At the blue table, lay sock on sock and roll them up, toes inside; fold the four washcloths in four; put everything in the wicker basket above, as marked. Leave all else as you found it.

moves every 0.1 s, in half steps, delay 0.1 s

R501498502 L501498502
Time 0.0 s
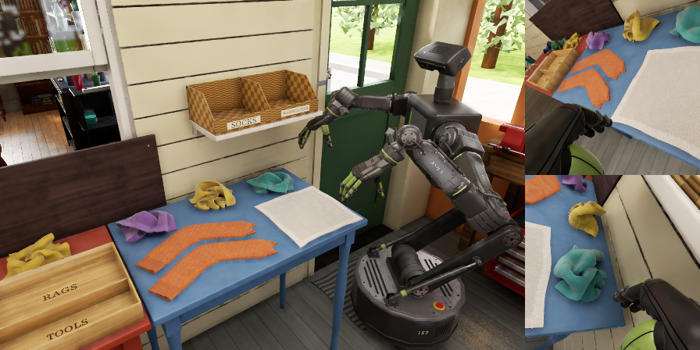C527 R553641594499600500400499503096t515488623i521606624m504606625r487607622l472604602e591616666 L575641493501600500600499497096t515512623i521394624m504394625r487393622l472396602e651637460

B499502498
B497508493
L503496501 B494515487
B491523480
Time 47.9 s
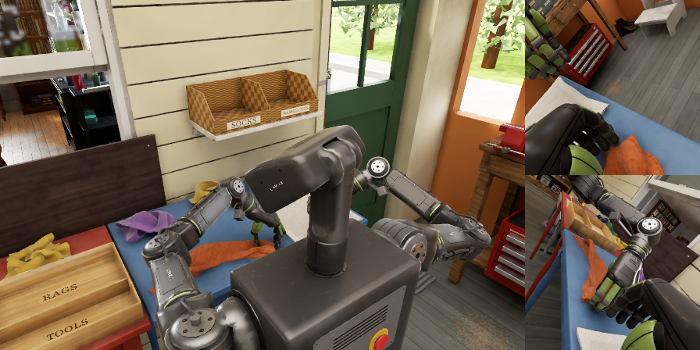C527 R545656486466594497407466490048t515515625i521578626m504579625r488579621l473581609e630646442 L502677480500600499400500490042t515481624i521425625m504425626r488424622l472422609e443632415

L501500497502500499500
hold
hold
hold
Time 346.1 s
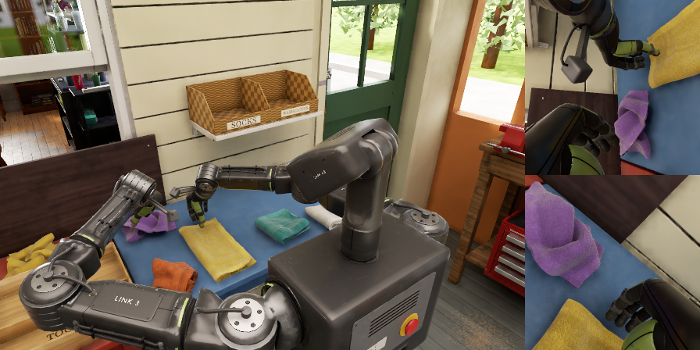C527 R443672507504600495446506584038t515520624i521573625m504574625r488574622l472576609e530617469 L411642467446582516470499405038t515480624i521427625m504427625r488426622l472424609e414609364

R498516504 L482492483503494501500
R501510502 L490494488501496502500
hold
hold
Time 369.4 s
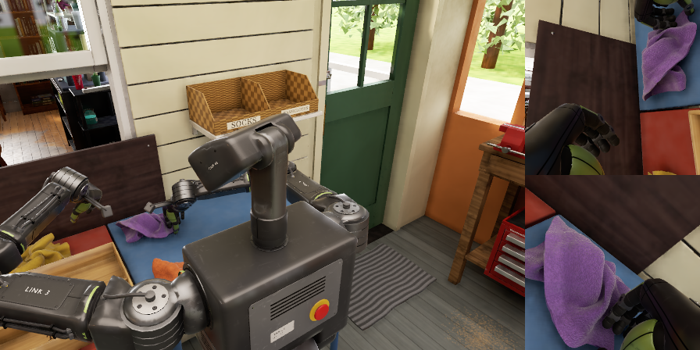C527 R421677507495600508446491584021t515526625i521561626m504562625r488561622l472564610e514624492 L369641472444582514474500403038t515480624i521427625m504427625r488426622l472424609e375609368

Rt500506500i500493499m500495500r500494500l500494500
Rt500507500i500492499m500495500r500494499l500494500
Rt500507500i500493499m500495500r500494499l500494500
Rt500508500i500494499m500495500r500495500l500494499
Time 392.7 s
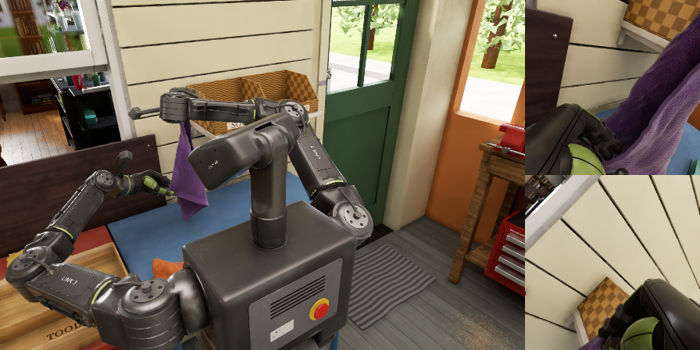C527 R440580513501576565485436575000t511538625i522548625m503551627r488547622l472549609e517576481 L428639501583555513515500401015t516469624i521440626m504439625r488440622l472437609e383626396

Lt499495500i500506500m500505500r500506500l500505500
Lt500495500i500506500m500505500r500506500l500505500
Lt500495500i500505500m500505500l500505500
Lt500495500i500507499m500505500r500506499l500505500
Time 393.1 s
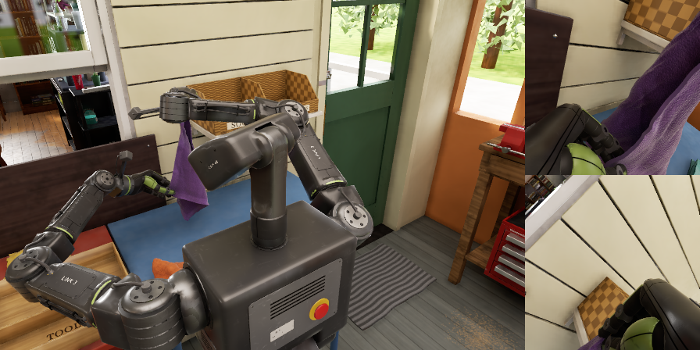C527 R440580513501576565485436575000t511538625i522548625m503551627r488547622l472549609e517576481 L428638501583555513515500401003t515464625i521447626m504445625r488448622l472443609e383626396

Lt500494500m500506500l500506500
Lt500495499i500506498m500506499l500506500
Lt501489497i499507498m500504498
Lt502477491i498513495m501507496
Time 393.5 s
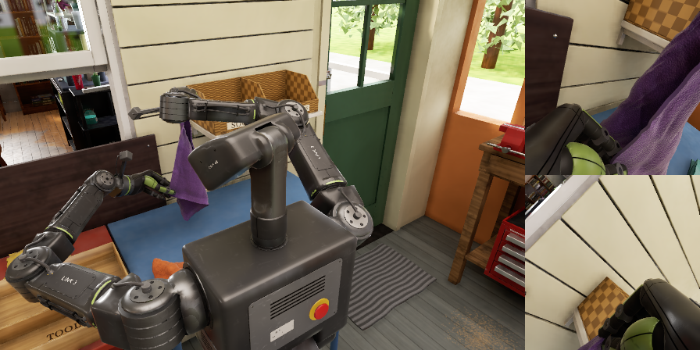C527 R440580513501576565485436575000t511538625i522548625m503551627r488547622l472549609e517576481 L428638500583555513515500401001t515464626i521448626m503449627r488453621l472451609e383626396

Lt504466485i498519492m501509495
Lt504464483i498520491m501510495
Lm501510494
Lt504464483
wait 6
L500496496501502502500
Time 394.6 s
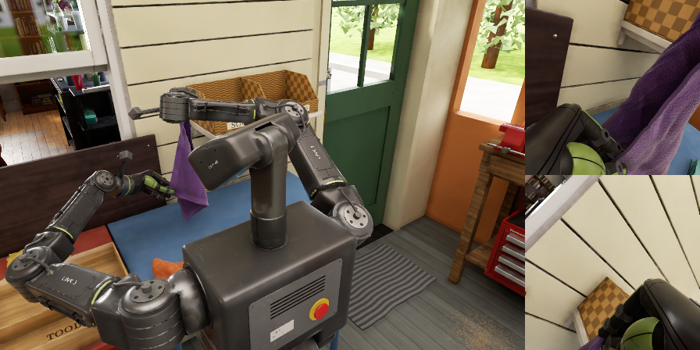C527 R440580513501576565485436575000t511538625i522548625m503551627r488547622l472549609e517576481 L428639500583555513515500401000t516462625i523449626m503451625r488453621l472452609e383626396

R503498498500496500500 L497492492502504503500
R505498497498490501500e515498505 L494488490503506505500
R508498497496488500500 L490482488505510508500
R510496496496484500500 L486476483508514512500
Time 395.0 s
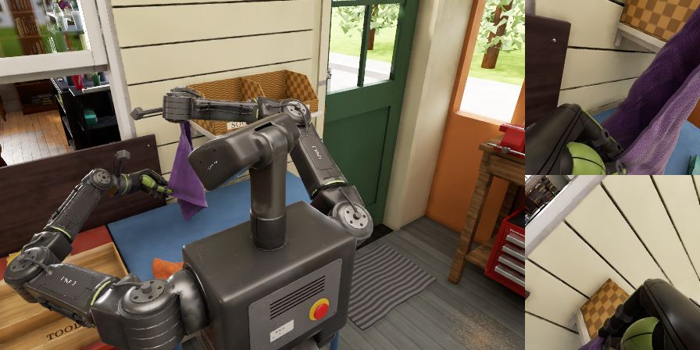C527 R440580513498577564482437575000t511538625i522548625m503551627r488547622l472549609e518576481 L426637499582557511512502401000t516462625i523449626m503451625r488453621l472452609e382626395

R511500495496480500500 L484472479509516513500
R513502494493476500500 L481468474510520515500
R513500494491474501500 L480464472511522517500
R515500493491474501500 L482464471510522520500
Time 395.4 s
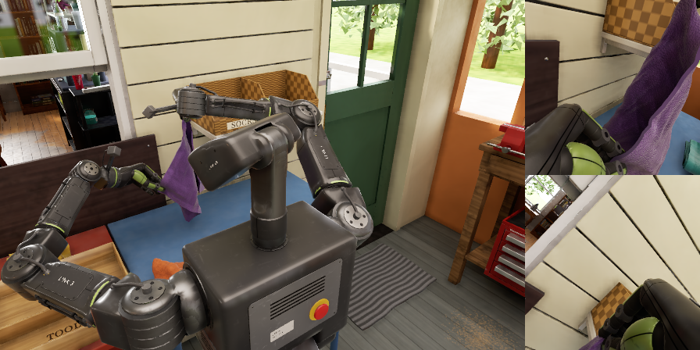C527 R442581511487580558468441574000t511539625i522548625m503551627r488547622l472549609e528578486 L421631493575566504495511401000t516462625i523449626m503451625r488453621l472452609e382623395

R516502492493472500500 L482464471510522520500e499470503
R516504492493472500500 L484464472512522519500
R518504491491474501500 L486464471512522519500
R517508489493480500500 L488464470513518520500
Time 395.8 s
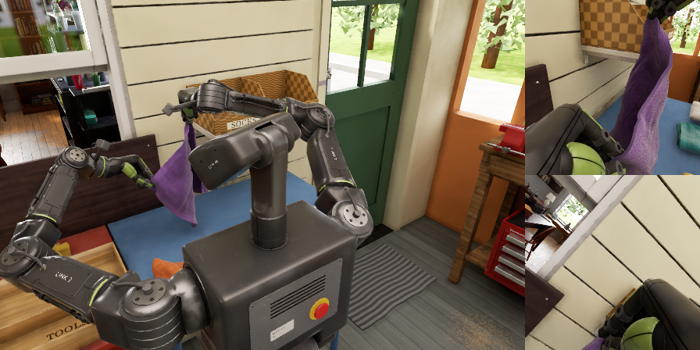C527 R445582510476583550453445569000t511539625i522548625m503551627r488547622l472549609e537582490 L416624487565576498477517404000t516462625i523449626m503451625r488453621l472452609e382618394

R517510489494488499500 L490462469515514524500
R519514488495492496500 L491462468516512525500
R522516486495492496500e525506503 L493462467518512524500
R525520487495492496500 L496462467517512523500
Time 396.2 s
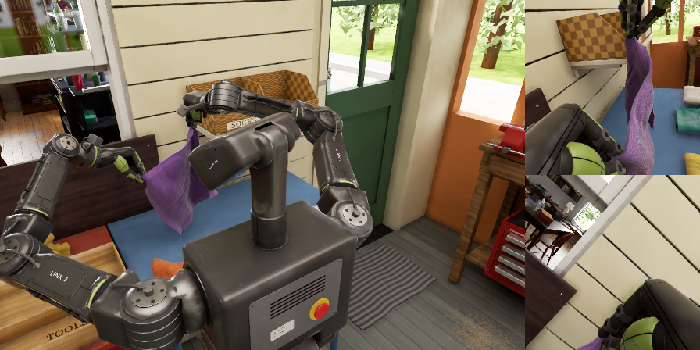C527 R448585507474585545447448567000t512539625i522548625m503551627r488547622l472549609e541584491 L414617481552585502466523409000t516461625i523449626m503451625r488453621l472452609e381614392

R525524487495492496500 L498462468517510523500
R524526485495492496500 L500466469517510523500
R525528484495492496500 L500470469518510524500
R524530485495494496500 L501470471518508524500e493480474
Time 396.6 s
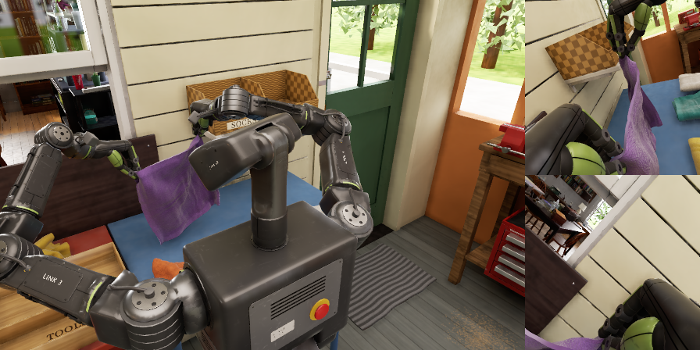C527 R454592504474588540441452565000t512539625i522548625m503551627r488547622l472549609e549588493 L412610474534593511453528416000t516461625i523449626m503451625r488453621l472452609e378610386

R521532484496496493500 L503472475517506523500
R520532483497498492500 L502478477517504520500
R516530485497498492500 L502482480516502518500
R514526489 L502486485514500515500
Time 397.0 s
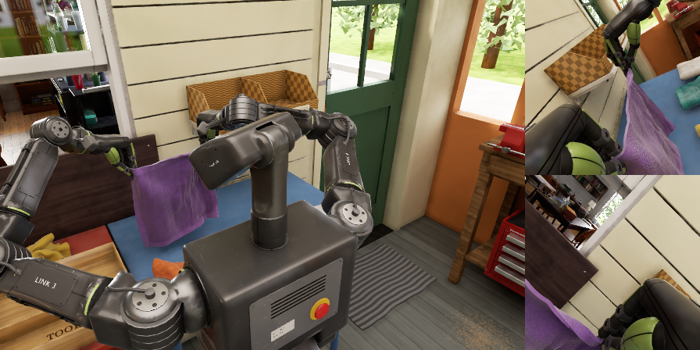C527 R457598501476589538438456565000t512539625i522548625m503551627r488547622l472549609e552590494 L411605470522595521446530421000t516461625i523449626m503451625r488453621l472452609e377608381

R513522491498500497500 L504488488510502512500
R510516494498500497500 L504492491508502509500
R507510496 L503494493505500504500
R505504497499500498500
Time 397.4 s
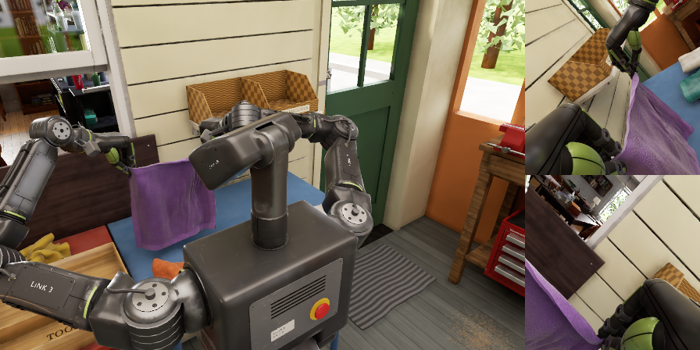C527 R459603499479591537436459565000t512539625i522548625m503551627r488547622l472549609e553592494 L412604468514595529443531424000t516461625i523449626m503451625r488453621l472452609e376607378

hold
hold
hold
hold
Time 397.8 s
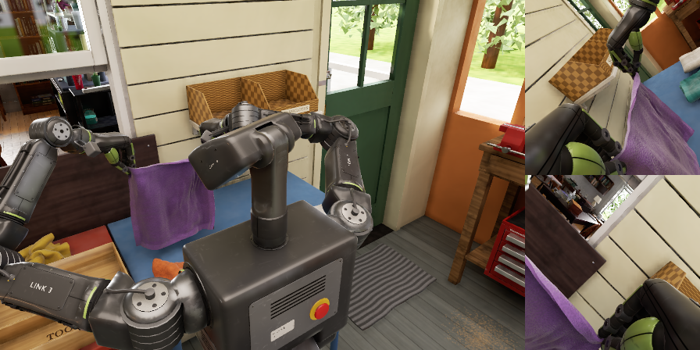C527 R459603499479591536436459565000t512539625i522548625m503551627r488547622l472549609e553592494 L412604468514595529443531424000t516461625i523449626m503451625r488453621l472452609e376607377

hold
hold
hold
hold
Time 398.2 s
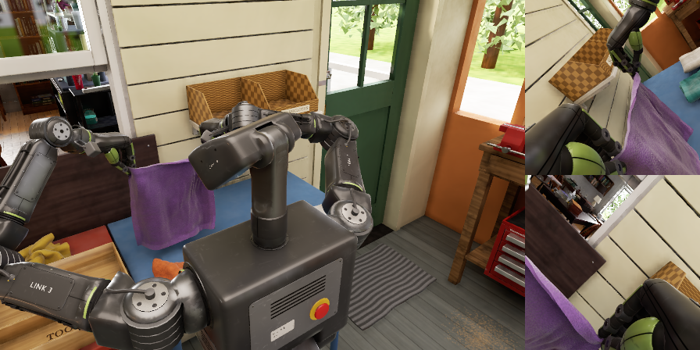C527 R459603499479591536436459565000t512539625i522548625m503551627r488547622l472549609e553592494 L412604468514595529443531424000t516461625i523449626m503451625r488453621l472452609e376607377

hold
hold
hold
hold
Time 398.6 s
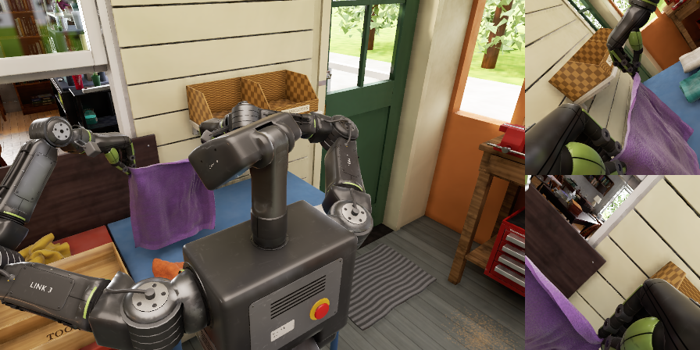C527 R459603499479591536436459565000t512539625i522548625m503551627r488547622l472549609e553592494 L412604468514595529443531424000t516461625i523449626m503451625r488453621l472452609e376607377

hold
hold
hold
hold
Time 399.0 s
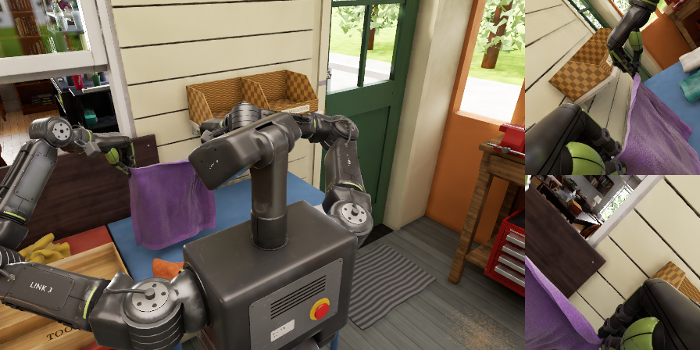C527 R459603499479591536436459565000t512539625i522548625m503551627r488547622l472549609e553592494 L412604468514595529443531424000t516461625i523449626m503451625r488453621l472452609e376607377

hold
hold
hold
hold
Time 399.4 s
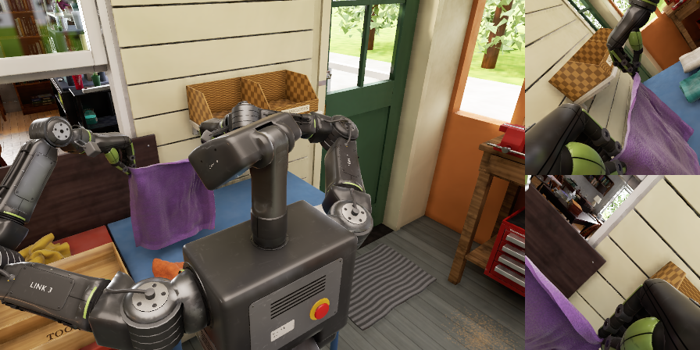C527 R459603499479591536436459565000t512539625i522548625m503551627r488547622l472549609e553592494 L412604468514595529443531424000t516461625i523449626m503451625r488453621l472452609e376607377

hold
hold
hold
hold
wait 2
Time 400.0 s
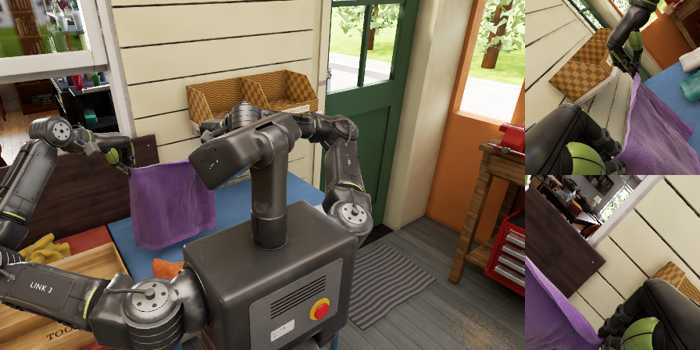C527 R459603499479591536436459565000t512539625i522548625m503551627r488547622l472549609e553592494 L412604468514595529443531424000t516461625i523449626m503451625r488453621l472452609e376607377

R502502499502498499500 L501500497501500502500
R503506498501496497500 L501504497
R503510498500492496500 L501510497501498502500
R503514498501490494500 L503514498501498502500
R503520498500488493500 L503518498502496503500
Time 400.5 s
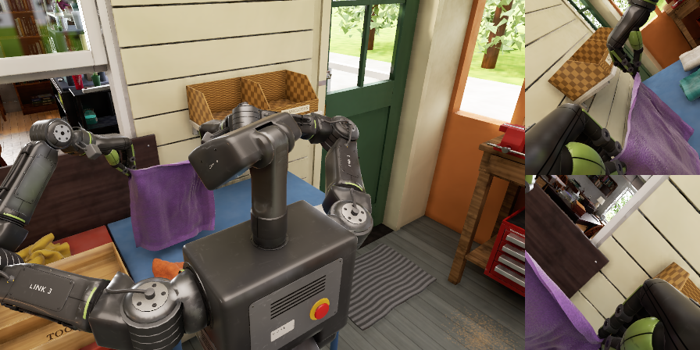C527 R459605499480591536433460563000t512539625i522548625m503551627r488547622l472549609e554593494 L411605468513595529443531424000t516461625i523449626m503451625r488453621l472452609e376608376

R502524499499484491500 L501522497502496503500
R500526500501486490500 L499526498500496504500
R499528506502490492500 L498528504500496504500
R494528513503496493500e499510503 L491528513
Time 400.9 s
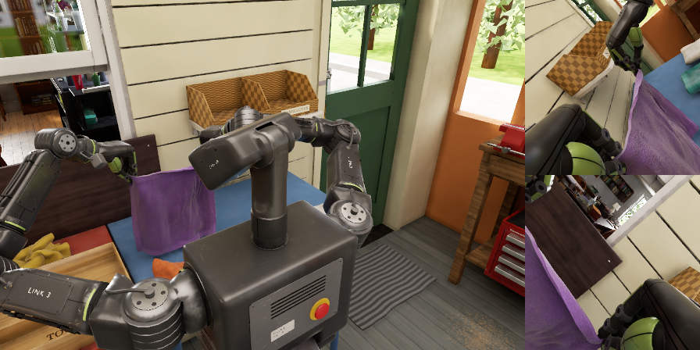C527 R459610499482592534425465556000t512539625i522548625m503551627r488547622l472549609e555595495 L411610468509595531445531423000t516461625i523449626m503451625r488453621l472452609e375610374

R488528522502500496500e494506502 L485526521501500502500
R482526531502502496500 L482526528499500503500e502508515
R479526535504504495500 L480524532e504502517
R480526532504504495500 L480524532499500503500
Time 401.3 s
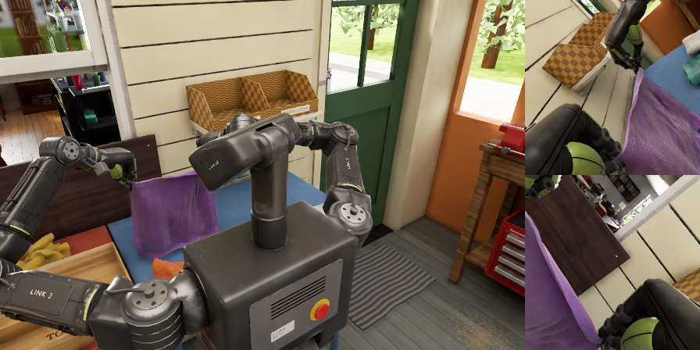C527 R456617505486592536423467555000t512539625i522548625m503551627r488547622l472549609e553598496 L408617474507595531445529422000t516461625i523449626m503451625r488453621l472452609e376613377

R482528528 L482526528
R486526526503502498500 L483528525501500502500
R486530526505504497500 L485530524500500504500
R485530524504504495500 L485528524
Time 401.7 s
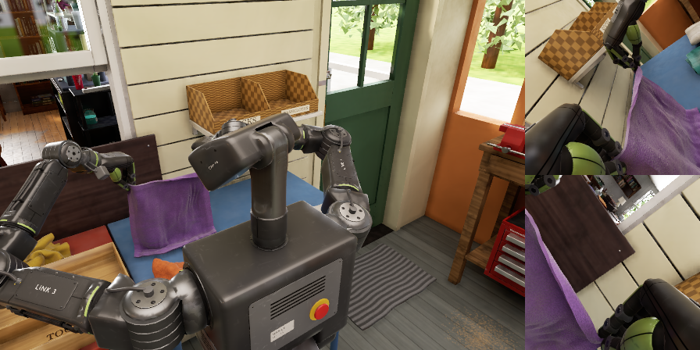C527 R452623511489592538424468556000t512539625i522548625m503551627r488547622l472549609e549601497 L404624480506595531445529422000t516461625i523449626m503451625r488453621l472452609e377615381

R486530526 L485528524
R486530526503502498500 L483530525499500503500
R486530526503504498500 L483528525
R484528527501504497500 L485526524499498503500
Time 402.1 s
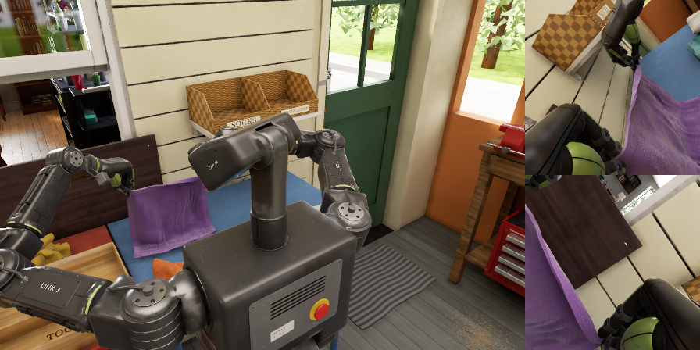C527 R449629516492591540424469557000t512539625i522548625m503551627r488547622l472549609e546603498 L400630485504595530444527422000t516461625i523449626m503451625r488453621l472452609e377617384

R484528527499504498500 L483528525
R486528526499506498500 L483528525
R486528526500506500500 L484528527500500504500
R485528529500506500500 L486526526
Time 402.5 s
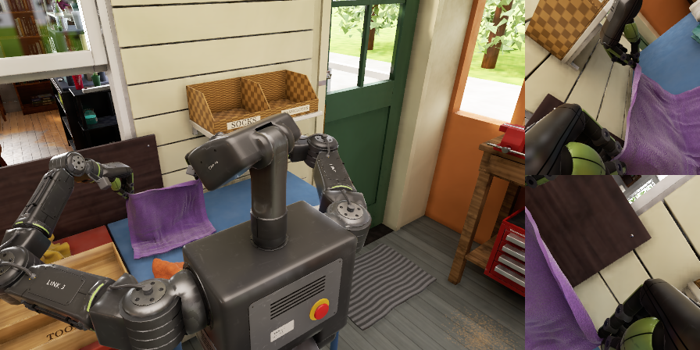C527 R445636521495592539426471560000t512539625i522548625m503551627r488547622l472549609e542606498 L397636491503595530445526421000t516461625i523449626m503451625r488453621l472452609e379620388

R485528529e478508500 L485526524
R486526526501504497500 L483526522499500503500
R487522525501506497500 L485524521
R488520522500504500500 L489520519499500503500
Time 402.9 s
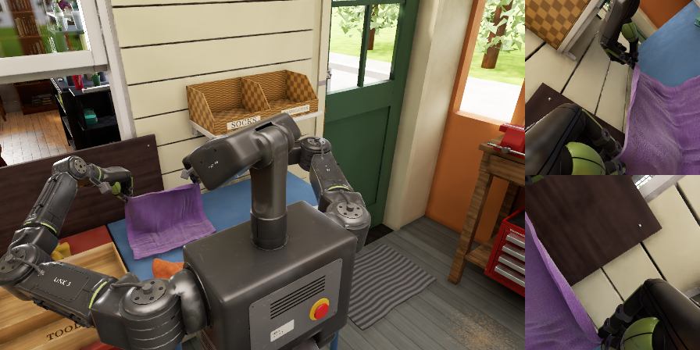C527 R441643528498592539428472563000t512539625i522548625m503551627r488547622l472549609e536609498 L393643497501596530444525421000t516461625i523449626m503451625r488453621l472452609e382622394

R490518518500504500500 L489516516
R492514514 L491512513
R496510512 L492510510501500502500
R498508508500502500500 L495506508
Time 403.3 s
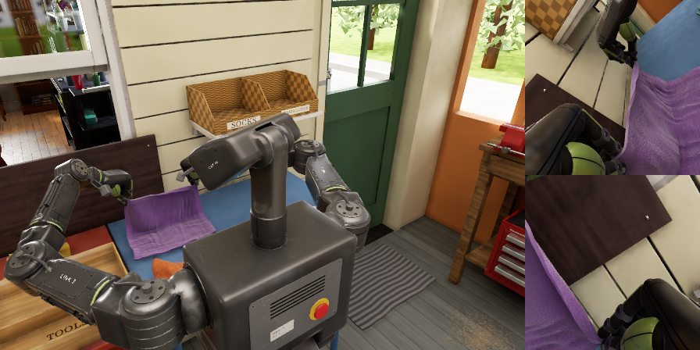C527 R438647532499592538429472565000t512539625i522548625m503551627r488547622l472549609e533611498 L390647501500596529444524421000t516461625i523449626m503451625r488453621l472452609e383624397

R499506506 L498502504
hold
hold
hold
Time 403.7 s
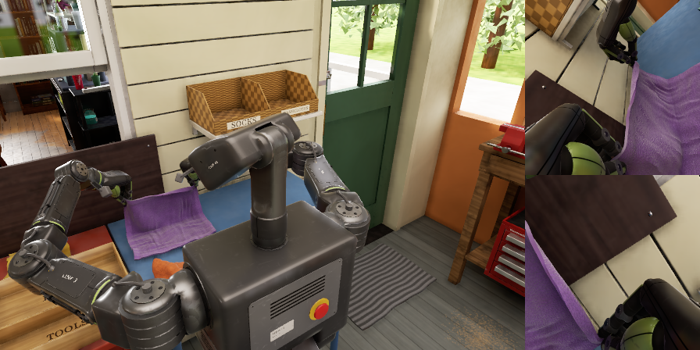C527 R438648533499592538430472565000t512539625i522548625m503551627r488547622l472549609e532612498 L390648502500595530444524421000t516461625i523449626m503451625r488453621l472452609e384624398

hold
R505498497 L503500493498498501500
R510500489497498499500 L507502488e495496492
R514504481 L511504481498498501500e490496485
R519508474496496500500 L516506473497498499500
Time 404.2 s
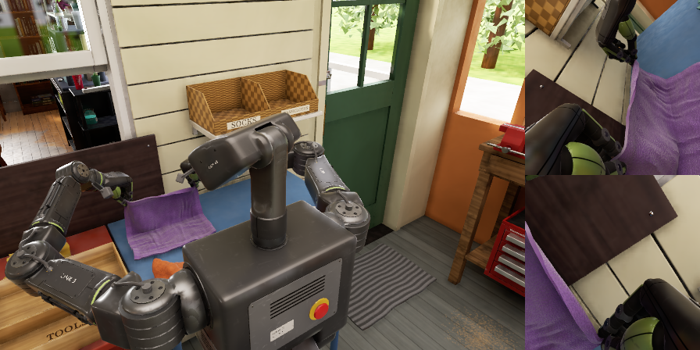C527 R439649530499593537429473565000t512539625i522548625m503551627r488547622l472549609e534612498 L391649500499596529445523420000t516461625i523449626m503451625r488453621l472452609e382623395

R525514468493496500500 L519512467494498499500
R526516462490496499500 L521516463494496499500
R526520462490494499500 L522518464494494499500
R524522463490490499500 L521522465493494497500
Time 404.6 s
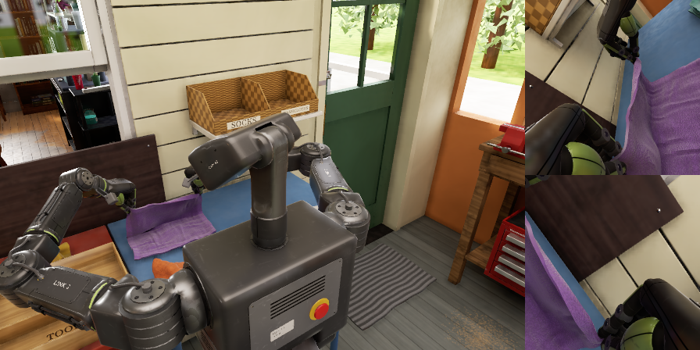C527 R443652524498595532427477564000t512539625i522548625m503551627r488547622l472549609e538613498 L395652493499597525447521418000t516461625i523449626m503451625r488453621l472452609e380625390

R523524466490490499500e527508502 L519524467493496497500
R523526466489490502500e532510501 L519526467493496497500
R523530466489490502500e529516501 L519528467494494499500
R523532466490490499500e529518501 L518530469494494499500
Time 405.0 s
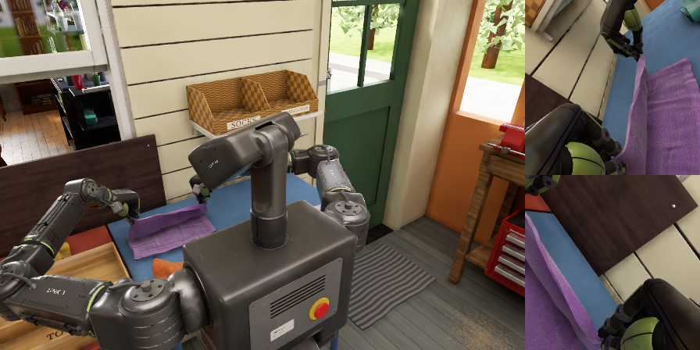C527 R447658516495597525423481560000t512539625i522548625m503551627r488547622l472549609e545615499 L399658486500598521450518415000t515461625i523449626m503451625r488453621l472452609e378626384

R522530467490490499500e526514500 L518532472494496499500
R521532470490490499500e525516498 L516532473494496499500
R519530474492490498500e521512499 L514528474496496500500
R515524479492492498500 L511522481497496499500
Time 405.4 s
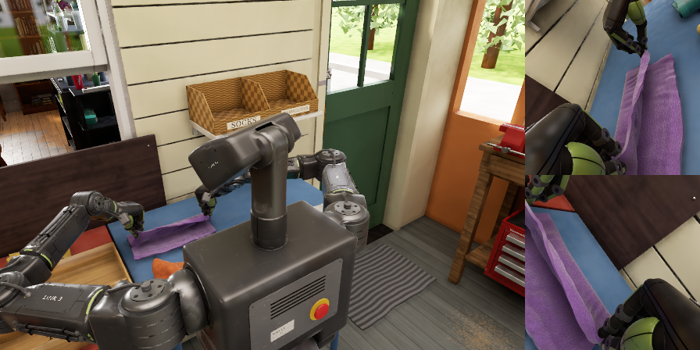C527 R452666509494598517418485555000t512539625i522548625m503551627r488547622l472549609e551619499 L403666480500599517454515412000t515461625i523449626m503451625r488453621l472452609e377629378

R511518484494494499500 L509518485497498499500
R508510490497496499500 L505510490
R506506494
hold
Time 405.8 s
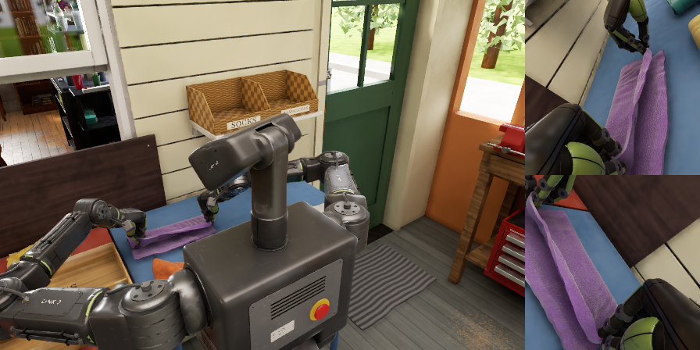C527 R453669506494599515416487553000t512539625i522548625m503551627r488547622l472549609e553620499 L404669478500599516455514412000t515461625i523449626m503451625r488453621l472452609e376630376

hold
hold
R505500497499500498500 L504500495498500501500
R506506491 L506504491
R509510487496500498500 L508510486497500502500
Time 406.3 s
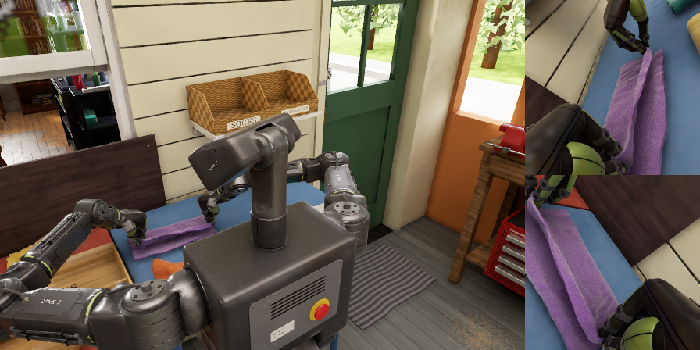C527 R454669506495599514416488553000t512539625i522548625m503551627r488547622l472549609e553621499 L404669477499599515455513412000t515461625i523449626m503451625r488453621l472452609e376630376

R511512484495500496500 L510514482494500502500
R512514485495500496500 L511514481494500502500
R512516485495498496500 L511514484495500503500e499494498
R511514488495496496500 L509512487495500503500
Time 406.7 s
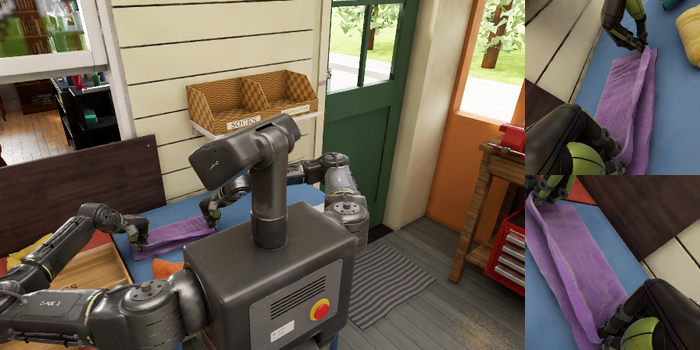C527 R456673503497599511416492553000t512539625i522548625m503551627r488547622l472549609e553622498 L406673474498599511455509411000t515460625i523449626m503451625r488453621l472452609e376630375

R509510492 L508508490497500502500
R504504495499500498500 L503504493
R503500498499500498500
R502498499
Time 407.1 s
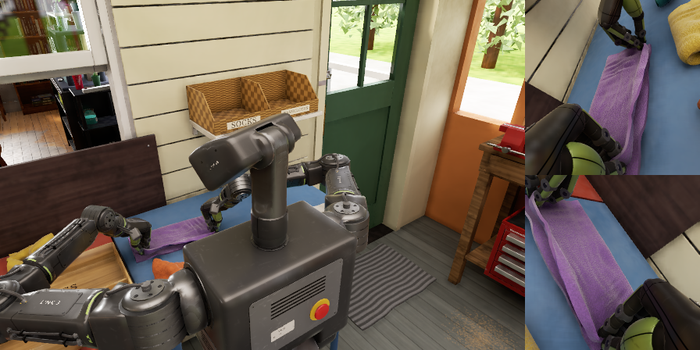C527 R457675501499600508415495552000t512539625i522548625m503551627r488547622l472549609e554622498 L407675472497600509455507411000t515460625i523449626m503451625r488453621l472452609e376630374

hold
Lm502508496l500499500
Rt506524490i498491496m501496496r499505501l499505501 L501496497t502477490i497512495m501502498r499495501l499495501
R503496498t504503497i499507500m501509500r499513501l499513501 L501494497t500498497i499495500m501490500r500490501l498485501
R503494498t503487499i500518500m501515499r500516500l500518501 L501492497t500513500i499486500m501484501r499478502l499479500
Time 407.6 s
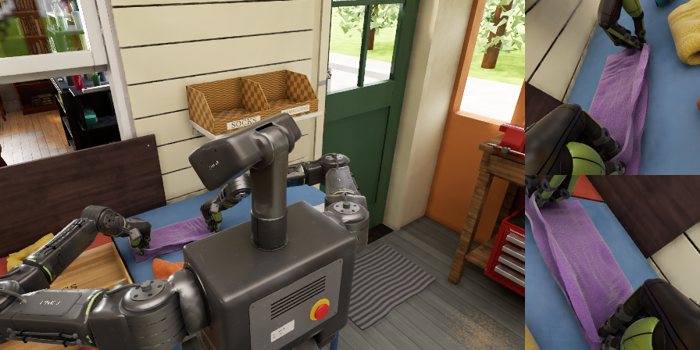C527 R457675501499600508415495552000t512540625i522550625m503553626r487550622l471552609e554622498 L407675472497600509455507411000t515460625i522447626m503449625r487450622l472448610e376630374

R503492498t503484500i499517500r500517501l501515500 L502492496t500516500i499485499m501487500r500484500l501487500
R502492499t502484500i499514499m501510499r501510499 L503492498t500515501i499487499m500488501l501494499
R502494499t501494501i499505500m500504500l501504499 Lt500506500i499495499m500495500l501497499
Rt500499500i500501500r500501499 L502496499t500501500
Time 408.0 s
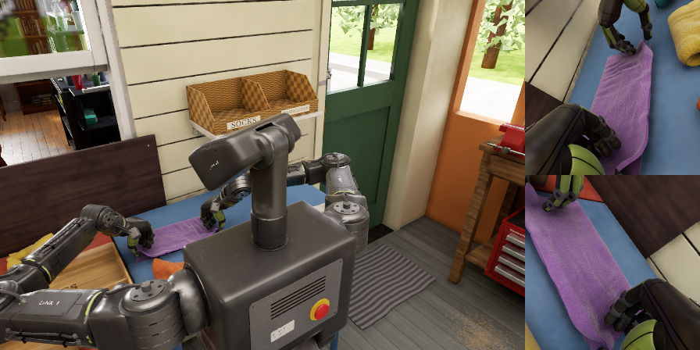C527 R457674501499600508415495552029t515525624i521569625m504568625r488568622l472569610e554622498 L407674471497600509455507411028t515475624i521431625m504432625r487432622l472432610e376629374

Li500501500r500499500
Rt500501500
Ri500499500
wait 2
R504494495 L503494493
R509492492500498500500 L504490491
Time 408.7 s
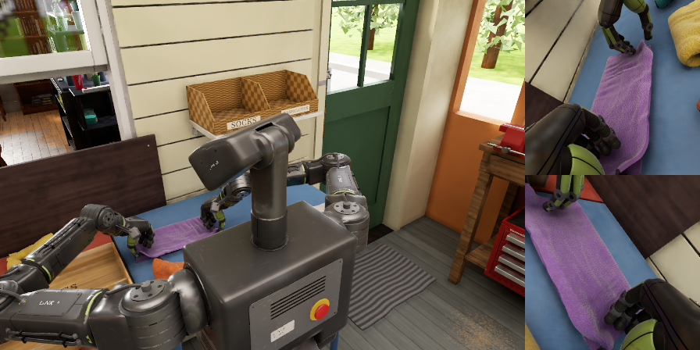C527 R457673501499600508415495552028t515525624i521568625m504568625r487568621l473571609e554622498 L407673471497600509455507411028t515475624i521432625m504432625r487431622l472429609e376629374

R514486489501496502500 L503484486
R517482486501494502500 L505482482500502500500
R523474488501494502500 L505476485500504500500
R529468489501492502500 L501472490498508501500
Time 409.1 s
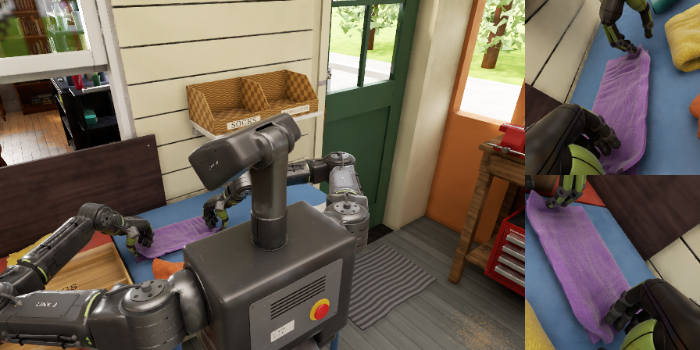C527 R460671498498600509413494549028t515525624i521568625m504568625r487568621l473571609e557621498 L408670468497600510454507411028t515475624i521432625m504432625r487431622l472429609e375628372

R532460491503490501500 L500468496498512501500
R535456495503490501500 L498466501500514500500
R537454498502490503500 L498470504500514500500
R539454499502490503500e551476484 L497476502500514500500
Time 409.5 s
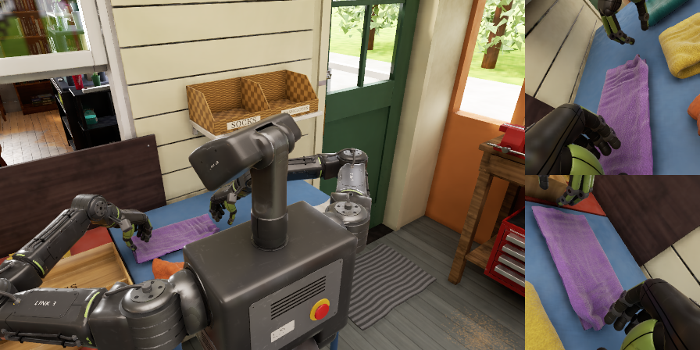C527 R467662497496599511410492543028t515525624i521568625m504568625r487568621l473571609e565618496 L408664468498600509446507416028t515475624i521432625m504432625r487431622l472429609e375626372

R544458498504488502500 L496480505499516498500
R545460500504486502500 L494486509498518497500
R546464501503486501500 L492492514498520497500
R549466502503486501500 L489492516498520497500
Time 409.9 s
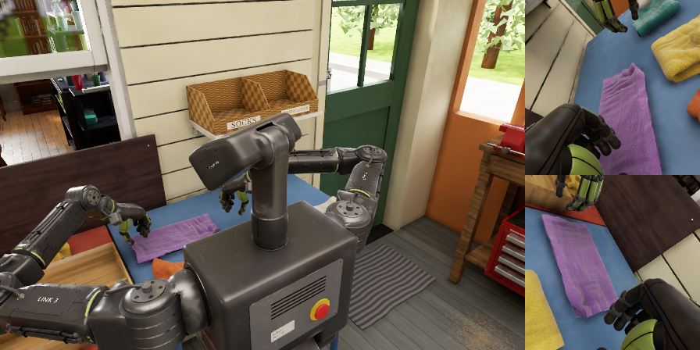C527 R477653498493599513406489534028t515525624i521568625m504568625r487568621l473571609e577614492 L406661470500600508436507423028t515475624i521432625m504432625r487431622l472429609e376625375

R552466503504486502500 L489492519498520497500
R552468503502486503500 L487492520498520497500
R552470503502486503500 L485494521498520497500
R553472504504486502500 L485496521498520497500
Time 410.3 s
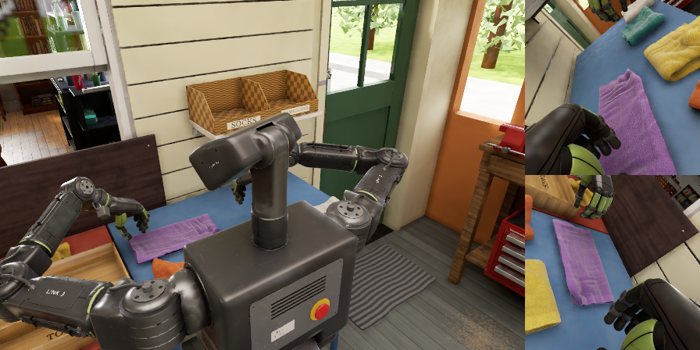C527 R488646499490598515404487523028t515525624i521568625m504568625r487568621l473571609e589613485 L403659474504600506425508434028t515475624i521432625m504432625r487431622l472429609e378626383

R553472504503486501500 L487498518498518497500
R553474504503486501500 L489502516498518497500
R553476504503484501500 L488508515496518498500
R551478505503484501500 L490512514494516499500
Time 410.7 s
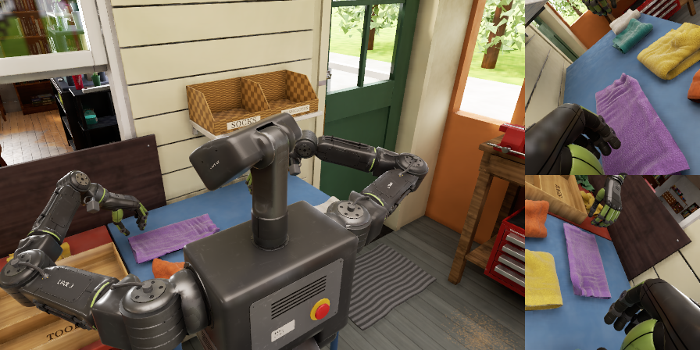C527 R501641500487598516402485511028t515525624i521568625m504568625r487568621l473571609e602615475 L400660479508600503416509447028t515475624i521432625m504432625r487431622l472429609e382626395

R546480506504486500500 L491516513497514499500
R543484504503488498500 L494518509497514499500
R534486502502490499500 L494516506497512499500
R527490502500492500500 L496512505499508498500
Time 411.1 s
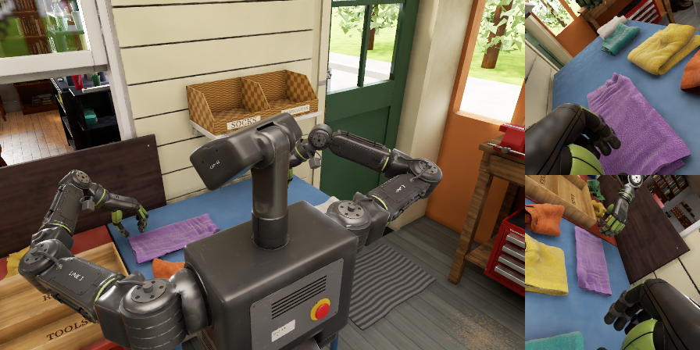C527 R509637501486598517401486502028t515525624i521568625m504568625r487568621l473571609e606615470 L399664481509600500411508455028t515475624i521432625m504432625r487431622l472429609e386626401

R520492502500496500500 L497508502500506500500
R512494500502498499500 L498504501
R505496497 L497502499
hold
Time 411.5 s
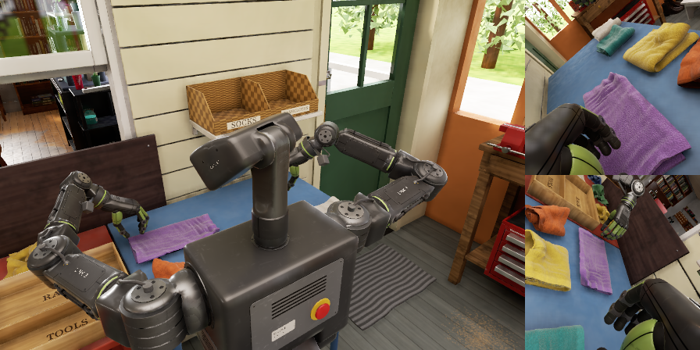C527 R513636502486597517401486498028t515525624i521568625m504568625r487568621l473571609e608616468 L398665483510600499410508458028t515475624i521432625m504432625r487431622l472429609e388627405

hold
R499498498 L501498497499500498500
hold
L499496498500500500500
